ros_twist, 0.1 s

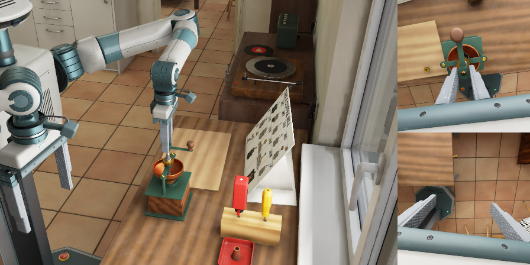R 448 -358 461, 0 0 -100, 0 -100 0, 128. L 457 198 256, 0 0 -100, 16 -99 0, 27. Base. Camera 987 -892 1080, -30 79 -54, 93 36 1

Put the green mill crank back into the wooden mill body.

right_twist: {linear: {x: 0.000, y: 0.000, z: 0.000}, angular: {x: 0.00, y: 0.00, z: 0.00}}
right_gripper: {position: 0.128}
left_twist: {linear: {x: 0.004, y: -0.008, z: -0.056}, angular: {x: 0.00, y: 0.00, z: 0.00}}
left_gripper: {position: 0.016}
cmd_vel: {linear: {x: 0.000, y: 0.000}, angular: {z: 0.00}}
